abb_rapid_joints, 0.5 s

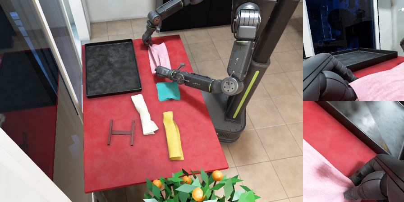R joints 62 5 -83 44 67 -55 18, 587 -8 23, -35 -5 -93, 85 40 -34, 0, tips 12 35 106, 20 43 106, 5 44 107, -8 36 47, -18 35 42. L joints -7 40 -25 96 12 0 61, 483 204 32, 42 -61 -68, -90 -16 -41, 0, tips 12 -35 105, 21 -42 105, 3 -39 106, -8 -36 47, -18 -35 43. Torso joints 760. Base. Camera 293 1263 1161, 13 -58 -81, -97 -23 1
T_ROB_R: MoveAbsJ [61.7,5.2,-82.5,44.2,66.7,-55.3,18.4], vmax, fine, tool0;
T_ROB_R: g_MoveTo 0.0;
T_ROB_R: Set_thumb [11.7,34.8,105.8];
T_ROB_R: Set_index [20.2,43.3,105.7];
T_ROB_R: Set_middle [5.2,44.2,106.7];
T_ROB_R: Set_ring [-8.5,36.2,47.1];
T_ROB_R: Set_little [-18.3,35.1,42.3];
T_ROB_L: MoveAbsJ [-6.5,40.2,-25.1,95.7,12.2,0.2,61.2], vmax, fine, tool0;
T_ROB_L: g_MoveTo 0.0;
T_ROB_L: Set_thumb [11.7,-34.7,105.0];
T_ROB_L: Set_index [20.8,-41.5,105.4];
T_ROB_L: Set_middle [3.0,-39.0,105.5];
T_ROB_L: Set_ring [-8.1,-36.0,46.9];
T_ROB_L: Set_little [-18.3,-35.2,42.5];
Set_torso [759.7];
Set_base [0.0,0.0,0.0];

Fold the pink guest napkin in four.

T_ROB_R: MoveAbsJ [61.6,5.4,-82.6,44.6,66.7,-55.4,18.5], vmax, fine, tool0;
T_ROB_R: g_MoveTo 0.2;
T_ROB_R: Set_thumb [14.0,50.8,100.2];
T_ROB_R: Set_index [18.3,36.8,103.5];
T_ROB_R: Set_middle [5.0,36.5,102.8];
T_ROB_R: Set_ring [-8.6,36.4,47.1];
T_ROB_R: Set_little [-18.0,35.1,42.2];
T_ROB_L: MoveAbsJ [-6.5,40.3,-25.1,95.7,12.3,0.2,61.3], vmax, fine, tool0;
T_ROB_L: g_MoveTo 19.1;
T_ROB_L: Set_thumb [12.6,-23.0,104.2];
T_ROB_L: Set_index [20.2,-56.9,106.4];
T_ROB_L: Set_middle [5.4,-56.0,104.7];
T_ROB_L: Set_ring [-8.5,-33.4,54.9];
T_ROB_L: Set_little [-18.2,-33.5,47.8];
Set_base [-0.1,0.2,0.0];
